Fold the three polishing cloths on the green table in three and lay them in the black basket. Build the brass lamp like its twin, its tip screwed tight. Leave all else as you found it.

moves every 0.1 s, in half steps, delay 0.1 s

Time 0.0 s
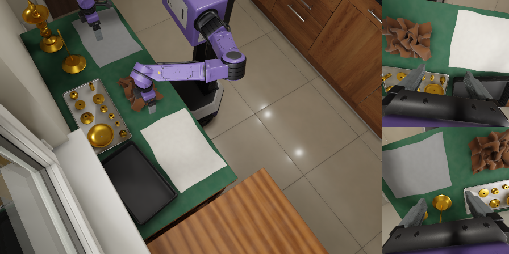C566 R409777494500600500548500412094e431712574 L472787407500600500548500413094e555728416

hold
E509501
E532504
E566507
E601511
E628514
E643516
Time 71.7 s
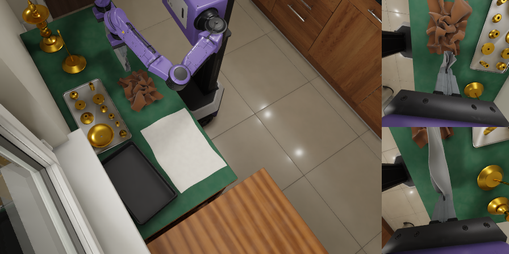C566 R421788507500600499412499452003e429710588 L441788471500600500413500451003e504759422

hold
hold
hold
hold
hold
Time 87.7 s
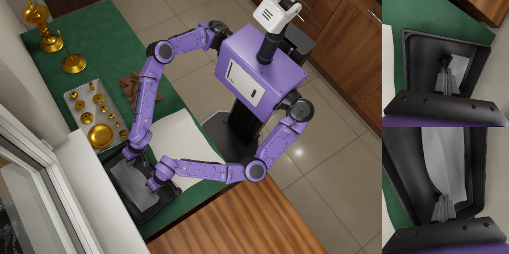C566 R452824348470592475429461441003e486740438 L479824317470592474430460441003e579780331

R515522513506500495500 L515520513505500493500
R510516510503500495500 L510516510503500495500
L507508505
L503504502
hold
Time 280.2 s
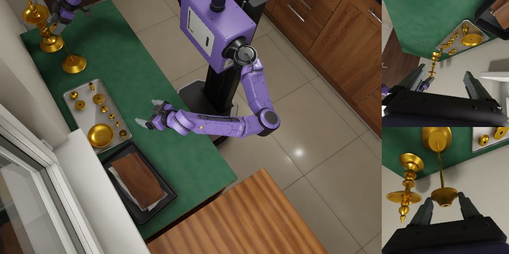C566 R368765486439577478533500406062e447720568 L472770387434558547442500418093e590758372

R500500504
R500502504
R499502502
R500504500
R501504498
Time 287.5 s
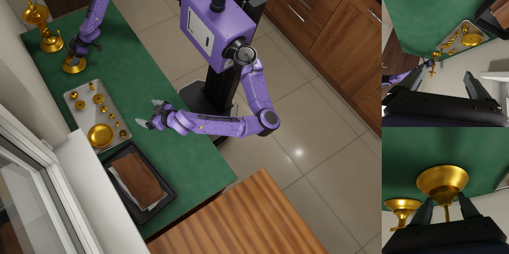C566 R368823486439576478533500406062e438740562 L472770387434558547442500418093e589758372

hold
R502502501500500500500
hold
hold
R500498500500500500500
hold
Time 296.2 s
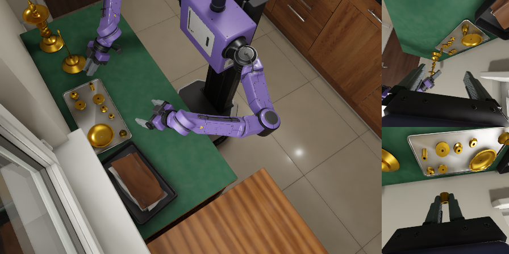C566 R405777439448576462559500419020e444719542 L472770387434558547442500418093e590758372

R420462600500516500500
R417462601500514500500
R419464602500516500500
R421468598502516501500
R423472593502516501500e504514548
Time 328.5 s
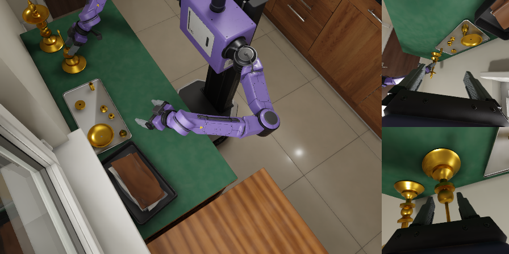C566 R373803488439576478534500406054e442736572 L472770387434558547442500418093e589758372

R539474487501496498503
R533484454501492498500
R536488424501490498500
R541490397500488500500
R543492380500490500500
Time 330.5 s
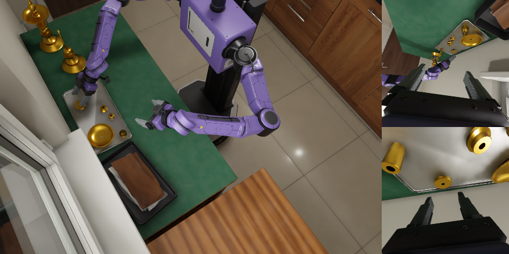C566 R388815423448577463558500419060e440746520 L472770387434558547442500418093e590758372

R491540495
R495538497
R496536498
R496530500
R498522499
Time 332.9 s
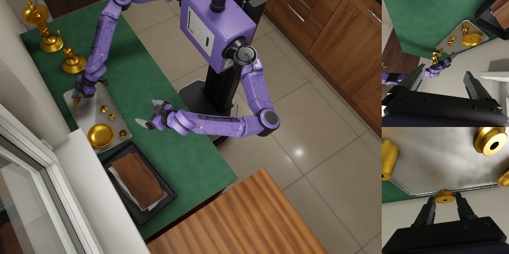C566 R386818423448577463558500419049e440749518 L472770387434558547442500418093e589758372

R500430504
R497422514500504500500
R496416529500508500500e496460534
R491410547500510500500e495454547
R489406560500510500500
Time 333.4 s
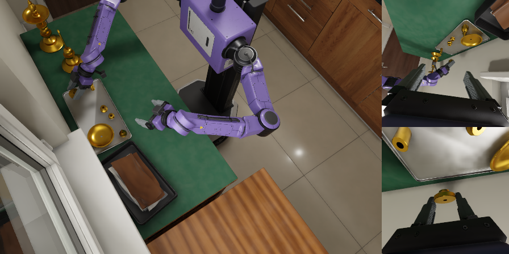C566 R385802426447577464556500417049e440740522 L472770387434558547442500418093e590758372

R484404573500510500500
R482404581500510500500
R479410586500512500500
R478418588500512500500
R476430592501512498500
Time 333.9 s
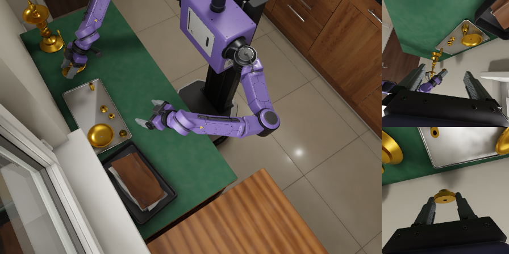C566 R382782442444576468549500413049e440729537 L472770387434558547442500418093e589758372

R474438595501510498500
R471444602501510498500
R468446612500512500500
R466450615502512501500
R466454615502512501500
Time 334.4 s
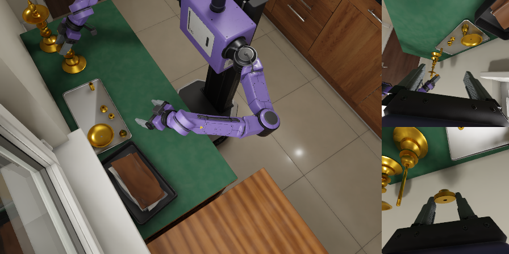C566 R376769464442577472542499409049e442724553 L472770387434558547442500418093e589758372

R466464602502512501500
R469474588500512500500
R474486566
R478496545500506500500
R486504526
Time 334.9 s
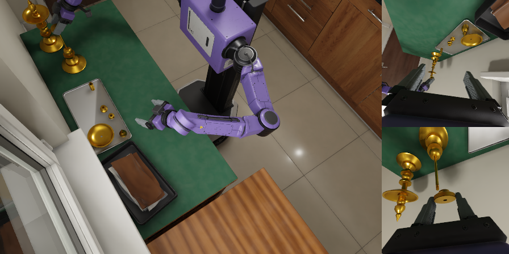C566 R369762483440577477536500407049e445724567 L472770387434558547442500418093e589758372

R490506515
hold
hold
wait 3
R503500499
R503502499
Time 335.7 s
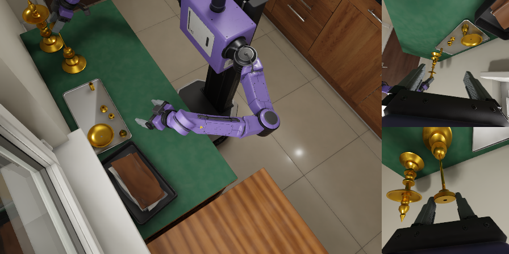C566 R367763486440577478534500406049e445725569 L472770387434558547442500418093e589758372

R504504500
R502506501
R502506501
R502506501
R503506499
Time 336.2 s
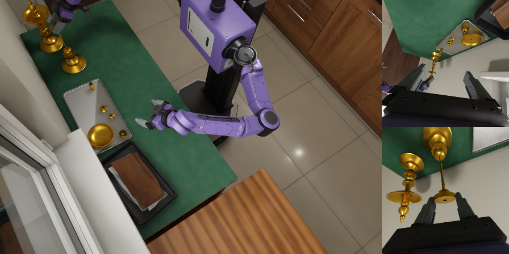C566 R368765486440577478534500406049e445725569 L472770387434558547442500418093e589758372

R503508499
R502508501
R502508501
R500508500
R500510500
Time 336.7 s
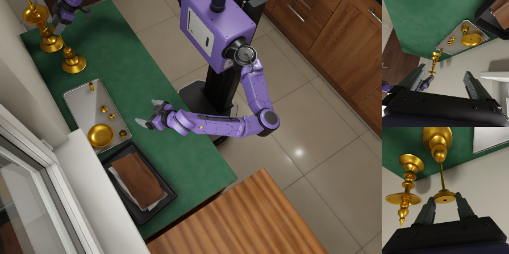C566 R368767486440577478534500406049e445726570 L472770387434558547442500418093e589758372

R500510500
R502512501
R502512501e496508503
R502512501e495510502
R502510501
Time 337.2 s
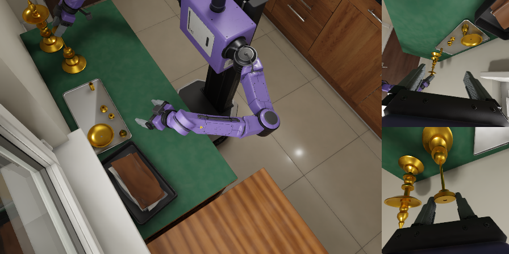C566 R368770486440577478534500406049e445727570 L472770387434558547442500418093e589758372

hold
hold
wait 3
R500506500
R500518500
R500532500
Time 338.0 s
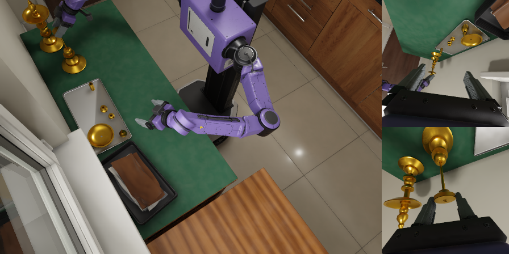C566 R368771486440577478534500406049e444728570 L472770387434558547442500418093e590758372

R502542501
R502548501
R502548501
R502548501
R503548499
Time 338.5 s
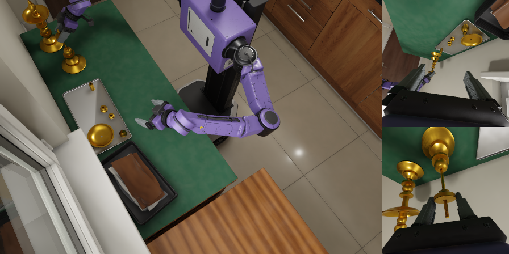C566 R368780486440577478534500406049e443731570 L472770387434558547442500418093e590758372

R502550501
R500548500
R502548501
R502546501
R502538501
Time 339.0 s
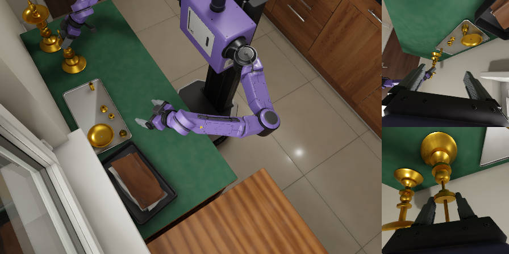C566 R368792486440577478534500406049e442734570 L472770387434558547442500418093e590758372

R502528501
R500514500
hold
hold
hold
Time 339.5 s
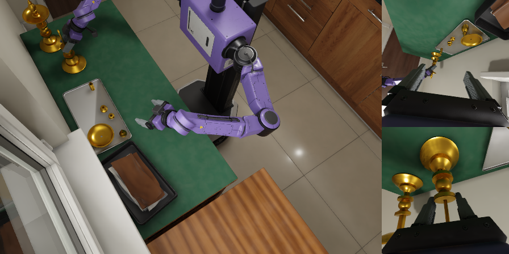C566 R368797486440577478534500406049e441736569 L472770387434558547442500418093e590758372

R502500501500502500513
hold
hold
hold
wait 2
R516494508
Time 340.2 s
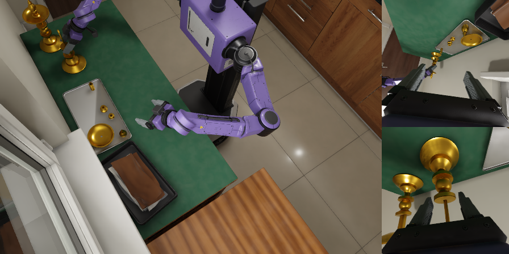C566 R368797486440577478534500406062e441736569 L472770387434558547442500418093e590758372

R533486515500500500493
R554478522
R565476519500500500497e519502544
R568484504500498500500
R568496484500496500497
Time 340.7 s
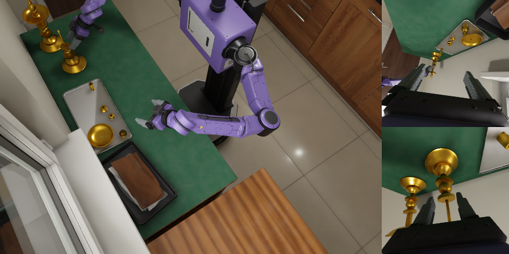C566 R377794489439577478534500406052e444735575 L472770387434558547442500418093e590758372

R571506452500494500500
R579514424500492500496
R582520405501490498500
R578526401501490498500
R564534405500490500500e476494417
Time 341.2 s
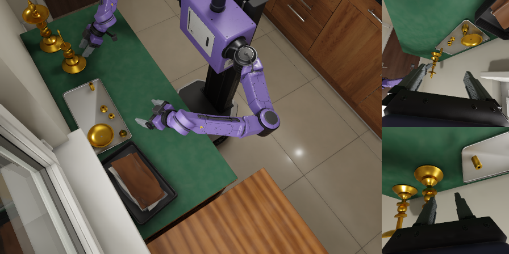C566 R393796476441577475539500408045e443733571 L472770387434558547442500418093e589758372

R550542411500490500496
R534556414500488500500
R522566416500488500500
R509572428500488500500
R499568443498490499500
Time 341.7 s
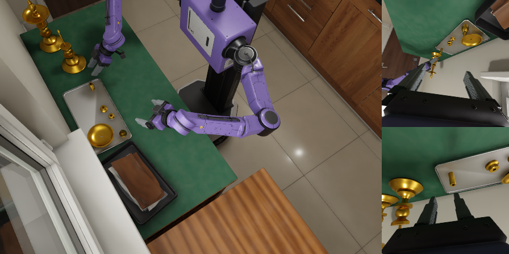C566 R403807457443577471546501411041e438733552 L472770387434558547442500418093e590758372

R490560463
R484552480
R481546490499498502500
R480544491
R482540491
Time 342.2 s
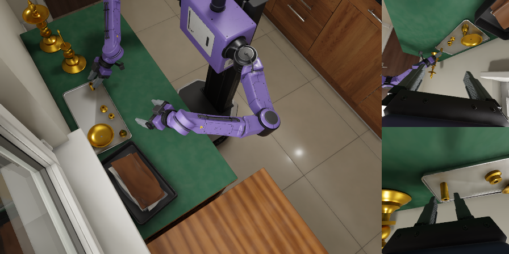C566 R400820450444577469549500413041e436740542 L472769387434558547442500418093e590758372

R482536491e497526485
R485526494e497526494
R488518496e498516495
R495508497e499508497
hold
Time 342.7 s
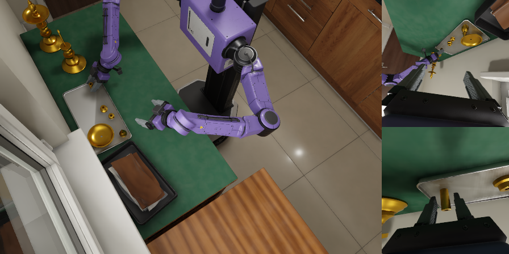C566 R397826448444577469549500413041e435745539 L472770387434558547442500418093e590758372

hold
hold
hold
R500500500500500500469
hold
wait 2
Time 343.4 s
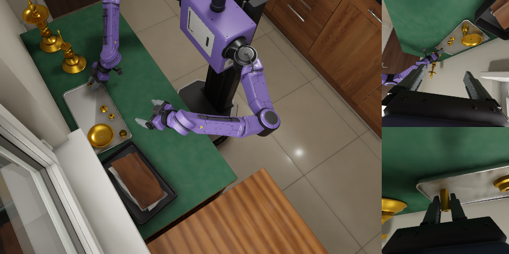C566 R397826448444576468549500413024e435745539 L472770387434558547442500418093e590758372

hold
hold
R499496502
R501484503
R501466503
R501448503
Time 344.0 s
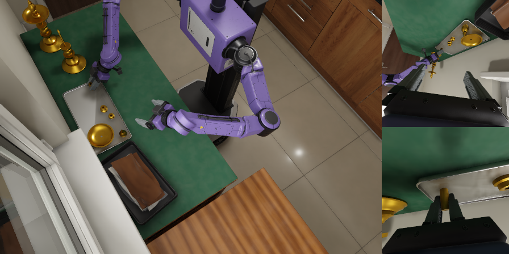C566 R397826448444576468549500413020e435745539 L472770387434558547442500418093e590758372

R501434503
R498426504
R493416510501502498500
R489408517501506498500e509462530
R481398526500508500500
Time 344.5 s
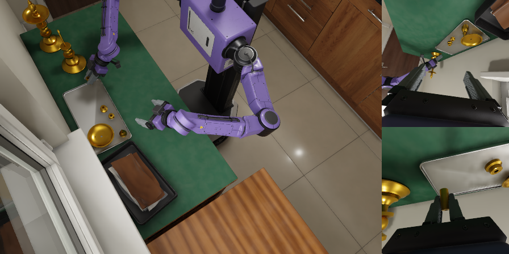C566 R397812449444577468549500413020e437737543 L472770387434558547442500418093e590758372

R475392534500508500500
R469388540500506500500
R467390546500506500500
R463398548500508500500
R461406552500508500500
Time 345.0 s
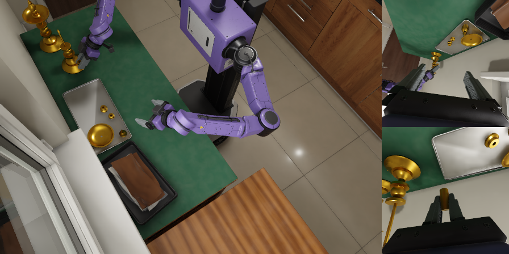C566 R391788456443577471545500411020e440728552 L472770387434558547442500418093e590758372

R453416559500508500500
R444420567500508500500
R434426578500508500500
R431432583500508500500
R434444582500508500500e509506539
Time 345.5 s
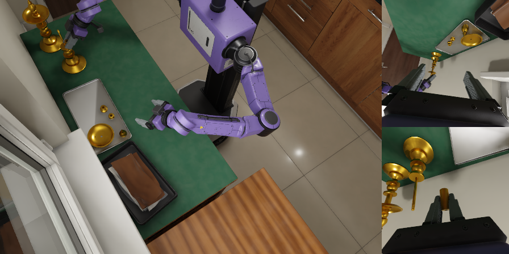C566 R381770469441577474540500408020e443724562 L472770387434558547442500418093e590758372

R441456573500508500500
R454476557502508501500
R468490539
R482502525
R491504513499502502500
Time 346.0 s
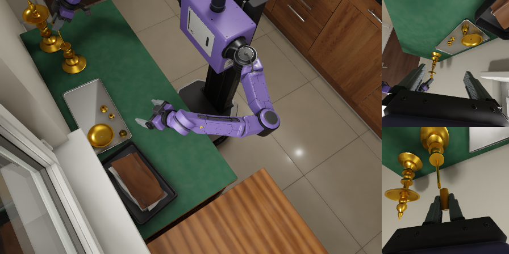C566 R369761484440577478535500406020e445725568 L472770387434558547442500418093e589758372

R497504505
hold
hold
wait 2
R502500501
R504500502499500502500
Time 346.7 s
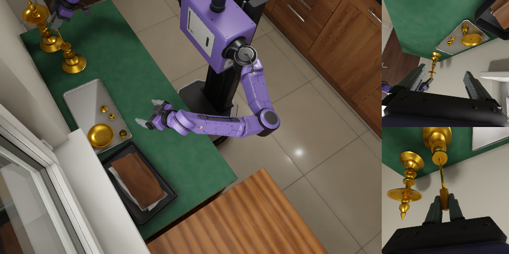C566 R367762486440577478534500406020e445726569 L472770387434558547442500418093e589758372

R504502502498500504500
R504502502497500505500
R502504501
R502504501
R500506500
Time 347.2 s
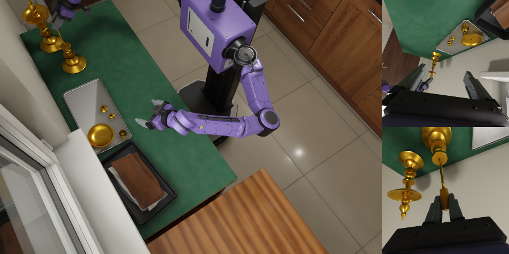C566 R368763486438575477534499406020e445726571 L472770387434558547442500418093e589758372

R500506500
R500508500
R500508500
R502510501
R503510499
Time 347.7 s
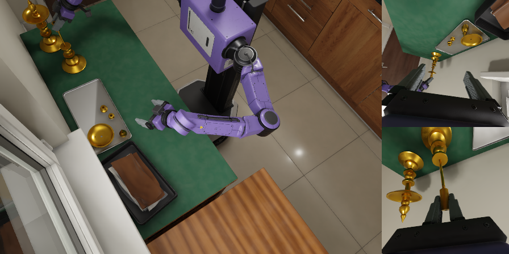C566 R368764486438575477534499406020e445727571 L472770387434558547442500418093e589758372

R503510499
R501510498
R500512500
R500512500
R502514501
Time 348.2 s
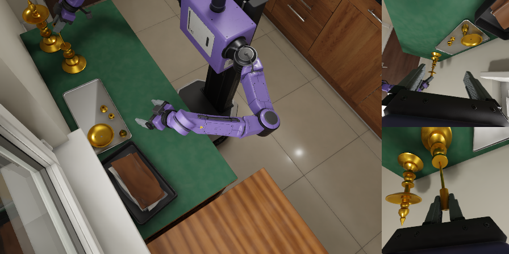C566 R368767486438575477534499406020e445728571 L472770387434558547442500418093e589758372

R502512501
R500512500
R500512500
R500512500
R502510501
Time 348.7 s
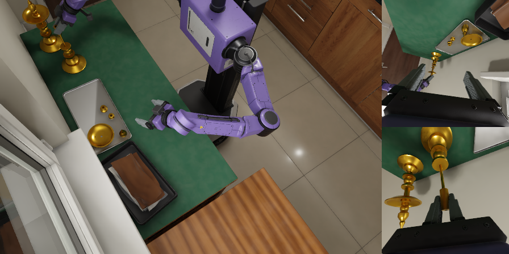C566 R368770486438575477534499406020e444729571 L472770387434558547442500418093e589758372

hold
hold
hold
R500508500
R500516500
R500530500
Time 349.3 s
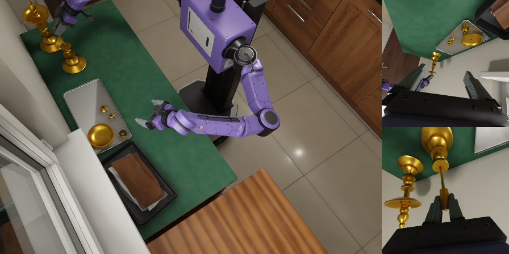C566 R368771486438575477534499406020e444729571 L472770387434558547442500418093e589758372

R500536500
R500542500
R500542500
R502544501
R502542501
